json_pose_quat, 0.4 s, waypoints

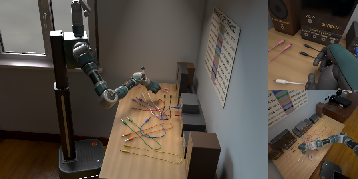R 569 -127 867, 16 49 -86, 95 -30 0, 10, tips 18 29 106, 18 65 108, 6 43 74, -10 40 66, -21 40 59. Base. Camera -11 -1751 1767, 23 86 -46, 97 -24 2
{"arm": {"position": [0.569, -0.127, 0.867], "rotation": [0.156, -0.776, -0.572, -0.215], "gripper": 0.010, "thumb": [0.018, 0.029, 0.106], "index": [0.018, 0.065, 0.108], "middle": [0.006, 0.043, 0.074], "ring": [-0.010, 0.040, 0.066], "little": [-0.021, 0.040, 0.059]}, "base": [0.000, 0.000, 0.000]}

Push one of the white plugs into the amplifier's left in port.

{"arm": {"position": [0.558, -0.055, 0.835], "rotation": [0.195, -0.628, -0.733, -0.171], "thumb": [0.017, 0.029, 0.106], "index": [0.017, 0.065, 0.108], "middle": [0.006, 0.044, 0.073]}}
